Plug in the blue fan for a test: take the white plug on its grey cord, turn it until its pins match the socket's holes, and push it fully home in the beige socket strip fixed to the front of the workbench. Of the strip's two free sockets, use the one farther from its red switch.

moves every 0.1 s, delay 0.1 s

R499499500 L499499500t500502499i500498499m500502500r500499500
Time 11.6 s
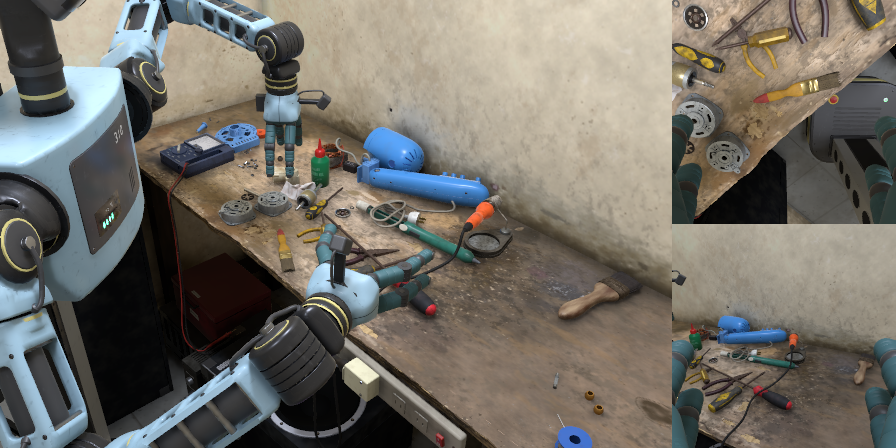C533 R506622421542507590591501458112t519434631i519566631m481566631r481434631e419660365 L468646539500600500492500400112t519566631i519434631m481434631r481566631e404580580

Lt500512494i500487494m500505500r500495500
Li500479488m500517504r500483504
R499500499 Li500481488m500520504r500482504
L499500499i500487492m500520503r500482503
Lm500514501r500487501
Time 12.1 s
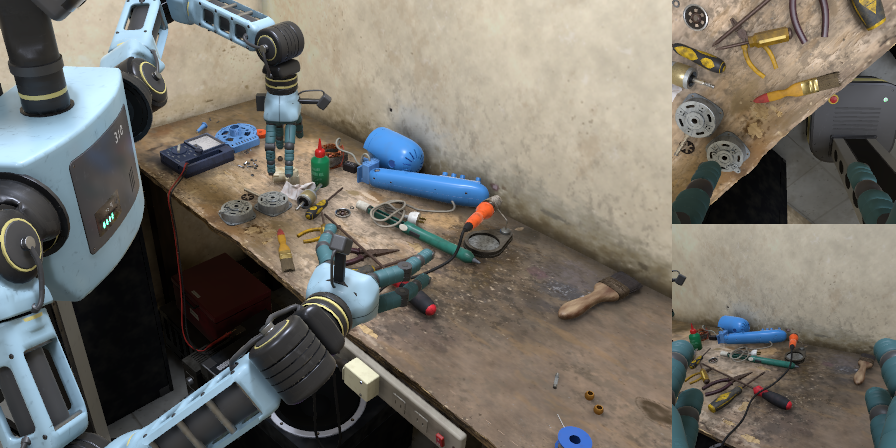C533 R506622421542507590591501458112t519434631i519566631m481566631r481434631e420660365 L468646540500600500492500400112t519577625i519415621m481450634r481551634e404580580

Lm500511499r500490499
Lm500509498r500492498
Lm500508498r500492498
Lm500508497r500492497
Lm500507498r500492498
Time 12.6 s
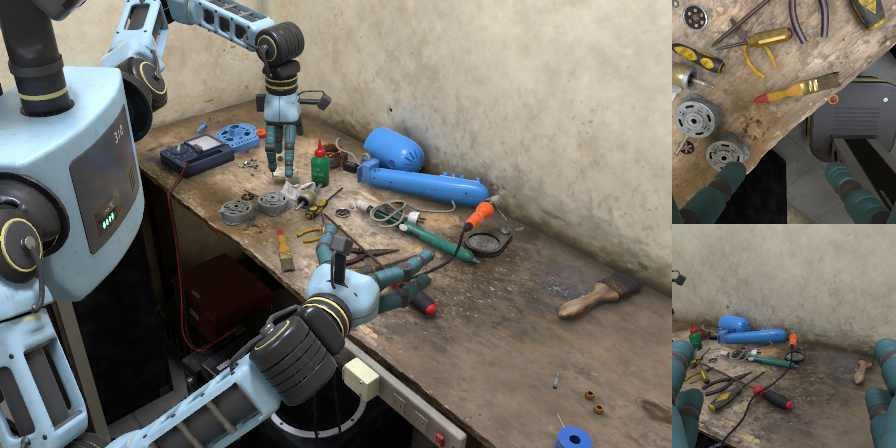C533 R506622421542507590591501458112t519434631i519566631m481566631r481434631e419660365 L468646539500600500492500400112t519578625i519411618m481466633r481536633e404580580

Lr500495498
Lm500502499
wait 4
L498499500
hold
L498499499
hold
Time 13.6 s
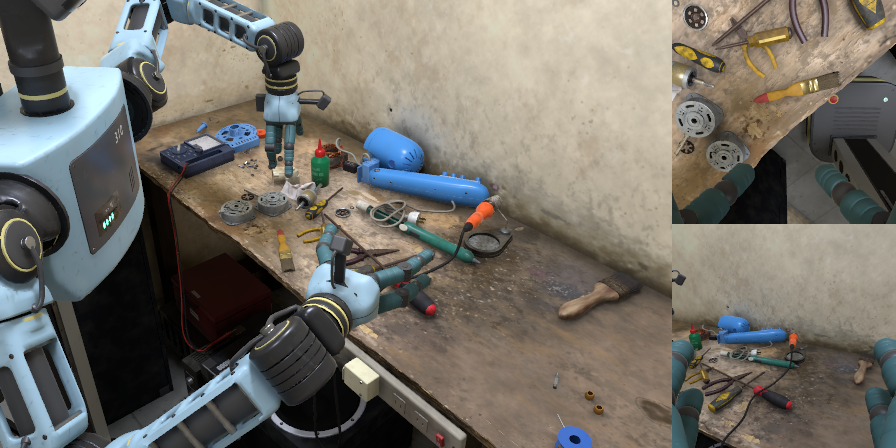C533 R506622421542507590591501458112t519434631i519566631m481566631r481434631e419660365 L468646539500600500492500400112t519578625i519411618m481472631r481530631e404580580

hold
hold
hold
L501500497498500499500
L506500491493499499500
L514501482485497497500
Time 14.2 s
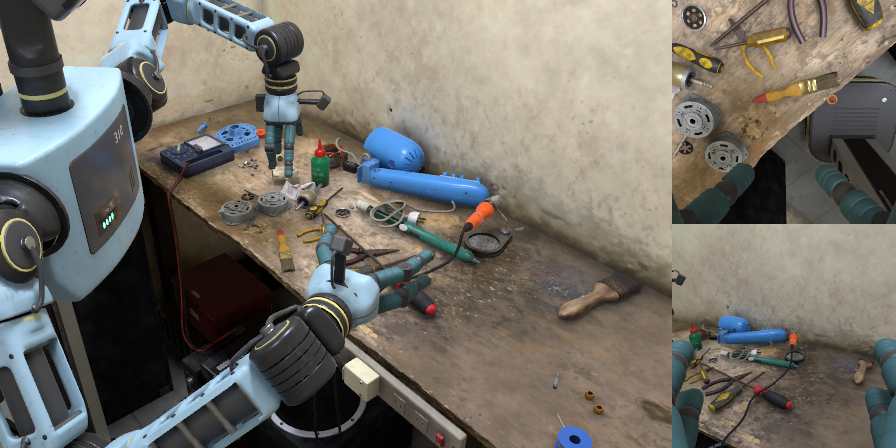C533 R506622421542507590591501458112t519434631i519566631m481566631r481434631e419660365 L468646539500600499492499400112t519578625i519411618m481472631r481530631e404580580

L524500473476494495500e507512504
L536497465467490493500e509515505
L549491462460486490500e512520505
L564484463454480487500e514526506
L580476473449473484500e517530505
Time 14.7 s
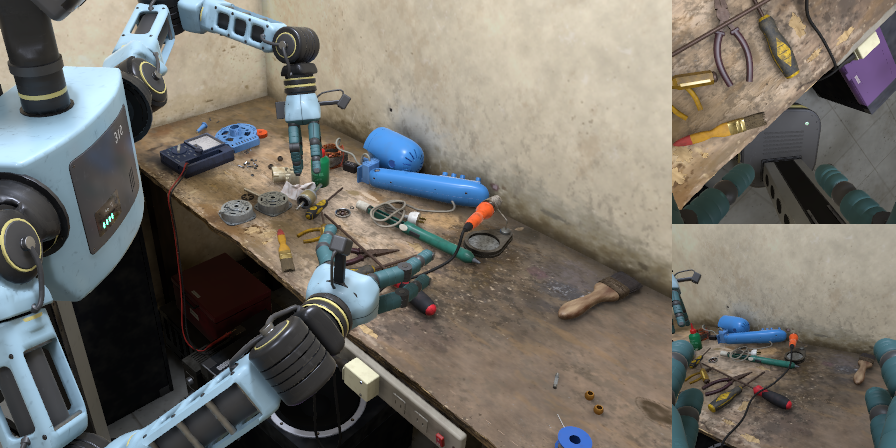C533 R506622421542507590591501458112t519434631i519566631m481566631r481434631e419660365 L483645525512590459502458409112t519578625i519411618m481472631r481530631e408586582

L596471491447464483500
L609473517448454483500
L615478543450446484500
L608477555452443486500
L593473553455446490500
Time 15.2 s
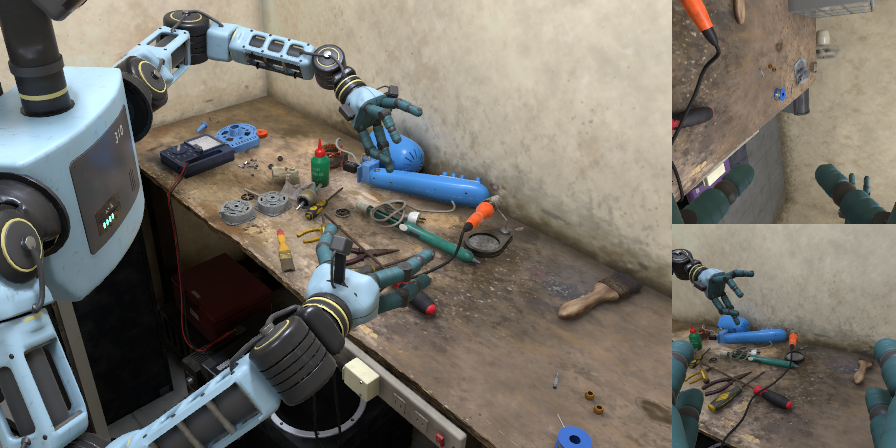C533 R506622421542507590591501458112t519434631i519566631m481566631r481434631e419660364 L527633527564535432522407472112t519578625i519411618m481472631r481530631e417602583

L577476545458450497500
R498499499 L564489536462455505500e534529486
L553510524465460516500e536525483
L541534507469467528500e539523479
L527553485473477538500e540520476
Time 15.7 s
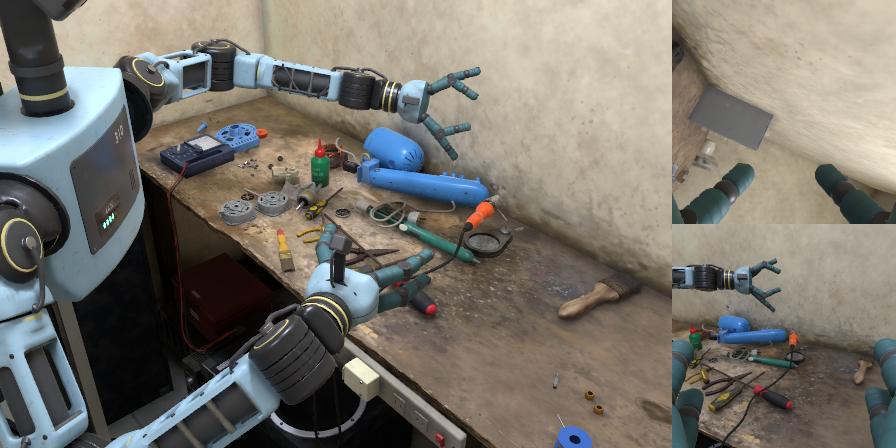C533 R506622421542507590591501458112t519434631i519566631m481566631r481434631e419660364 L558628546597511477520412543112t519578625i519411618m481471631r481530631e429615579

L513571471477483547500e544517471
L499592480482481555500
L485604498488475559500
L471592517495473557500
L463556532501475549500
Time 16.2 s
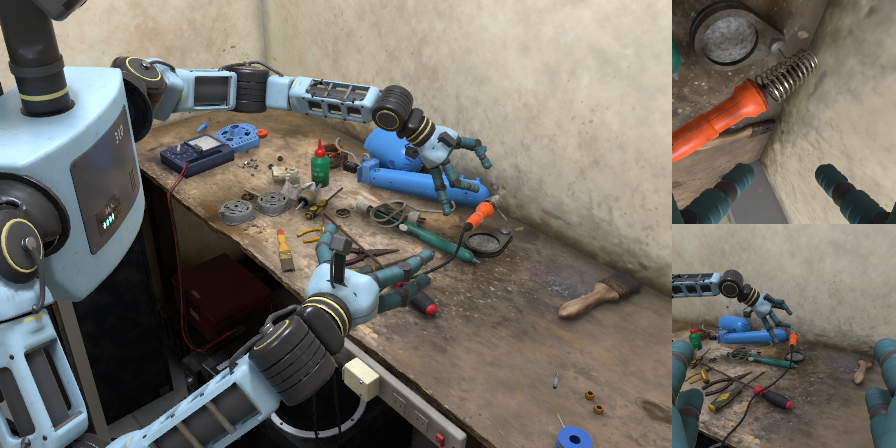C533 R506622421542507590591501458112t519434631i519566631m481566631r481434631e419660364 L561665542570571495548457576112t519578625i519411618m481471631r481530631e447623567

L460517541503480540500e520494483
L461490543502485532500e513489491
L463480537500489527500e510490493
L466478529498492523500e508491494
L470481521498494519500e507493495
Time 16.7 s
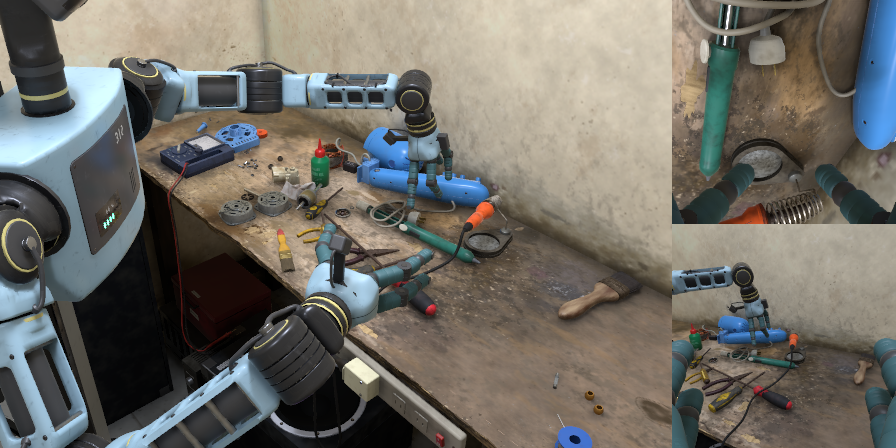C533 R506622421542507590591501458112t519434631i519566631m481566631r481434631e419660364 L544671557524597507544483588112t519578625i519411618m481471631r481530631e455621561

L476485515498496514500e505494497
L483489510499497510500e505496496
L490493506
hold
hold
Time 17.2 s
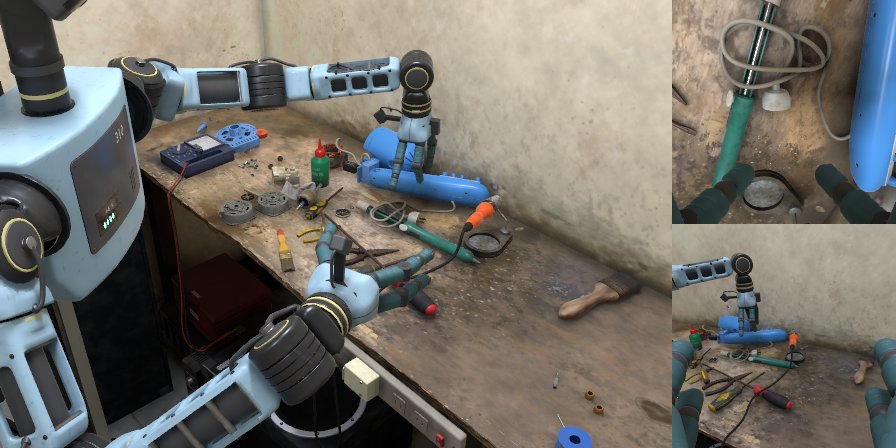C533 R506622421542507590591501458112t519434631i519566631m481566631r481434631e419660364 L536666562506600505542493590112t519578625i519411618m481471631r481530631e456619560

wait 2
L499500500
L500507500
L500515499
L501524499
L501530499
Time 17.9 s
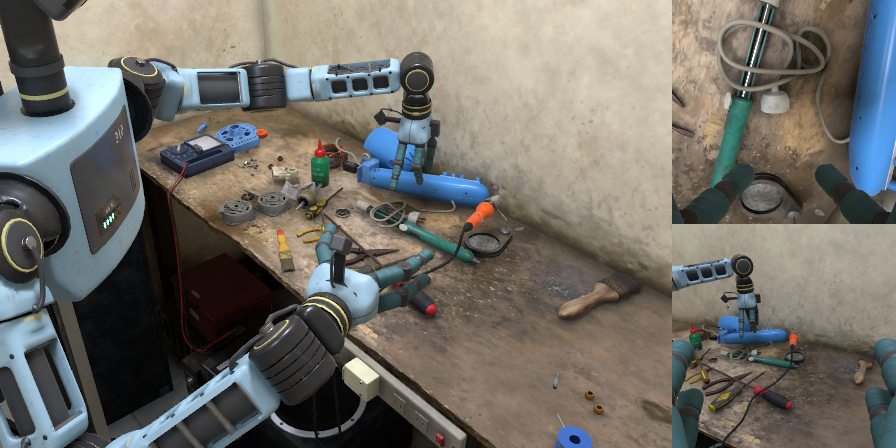C533 R506622421542507590591501458112t519434631i519566631m481566631r481434631e419660364 L536668563506600505542493591112t519578625i519411618m481471631r481530631e456620559

L502533499
L502535499
L502536499
L502535499500501499500
L501531499
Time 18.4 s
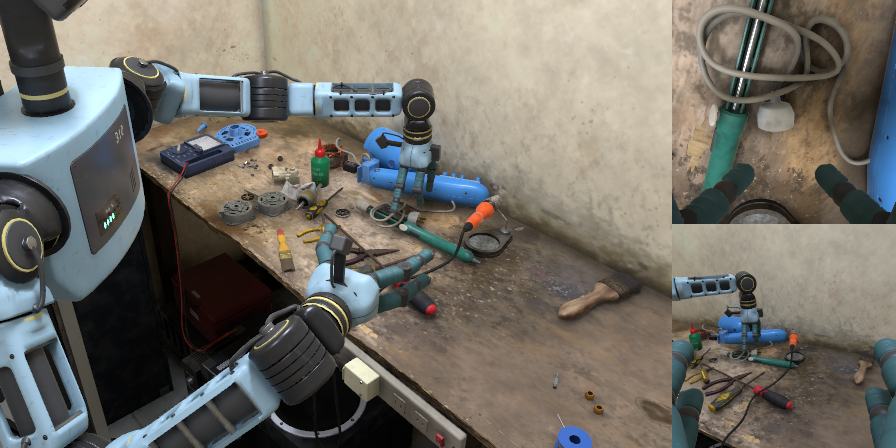C533 R506622421542507590591501458112t519434631i519566631m481566631r481434631e419660364 L537683562506600505542493591112t519578625i519411618m481471631r481530631e458625556

L500527499
L498521499
L497517499500500500500
L495510499
L493504499
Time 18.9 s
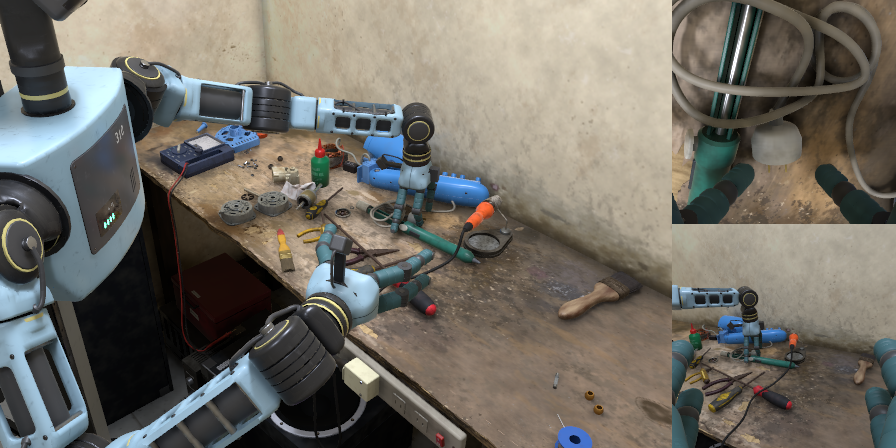C533 R506622421542507590591501458112t519434631i519566631m481566631r481434631e419660364 L538694562506600505543493590112t519578625i519411618m481471631r481530631e459628552

L491501500
L490500500
L490499501
L491499501m500500501
L492499502
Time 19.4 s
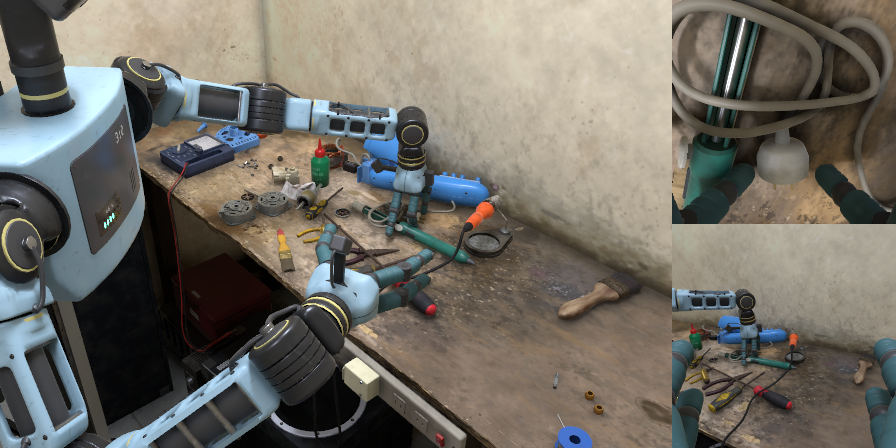C533 R506622421542507590591501458112t519434631i519566631m481566631r481434631e419660364 L535696562506600505542493590112t519578625i519411618m481472631r481530631e455630555

L493499502
hold
Lm500499500
L498499500m500498499
L499499501m500497499
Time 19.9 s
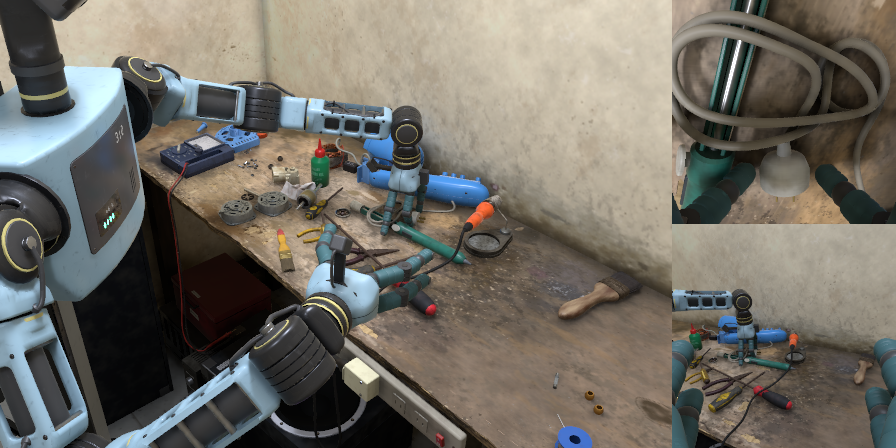C533 R506622421542507590591501458112t519434631i519566631m481566631r481434631e419660364 L533696563506600505543493590112t519578625i519411618m481472632r481530631e453630558

hold
Lm500498499
Lm500501500
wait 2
Lm500512500r500487500
hold
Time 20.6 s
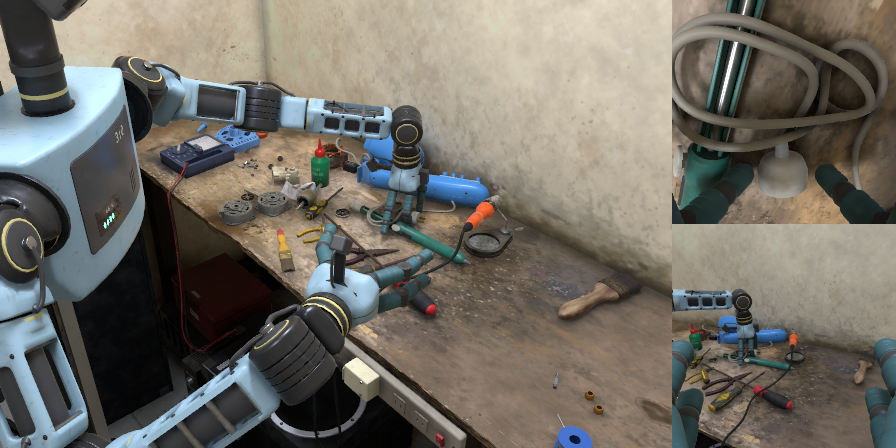C533 R506622421542507590591501458112t519434631i519566631m481566631r481434631e419660364 L533696563506600505543493590112t519578625i519411618m481471631r481530631e453630558

Lm500510500
Lm500511499r500488499
Lm500515499r500483498
Lm500516498
hold
